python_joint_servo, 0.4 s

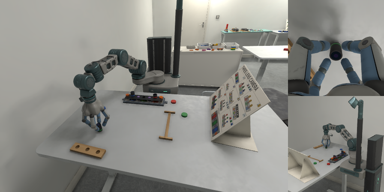R joints 49 -37 51 53 -1 76 -121, 670 -230 52, 0 0 -100, -34 94 0, 42, tips 0 -31 158, 31 0 157, 0 31 157, -31 0 157. Torso joints 577. Base. Camera 1165 189 568, -82 -23 -52, -23 97 -7
arm.servo_j([0.860, -0.653, 0.883, 0.931, -0.012, 1.325, -2.119])
arm.gripper.move(0.042)
arm.move_thumb(0.000, -0.031, 0.158)
arm.move_index(0.031, 0.000, 0.157)
arm.move_middle(0.000, 0.031, 0.157)
arm.move_ring(-0.031, 0.000, 0.157)
torso.move(0.577)
base.move(0.000, 0.000, 0.000)

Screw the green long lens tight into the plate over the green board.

arm.servo_j([0.863, -0.655, 0.883, 0.936, -0.015, 1.318, -2.116])
arm.gripper.move(0.034)
arm.move_thumb(0.000, -0.027, 0.158)
arm.move_index(0.027, 0.000, 0.157)
arm.move_middle(0.000, 0.028, 0.157)
arm.move_ring(-0.029, 0.000, 0.157)
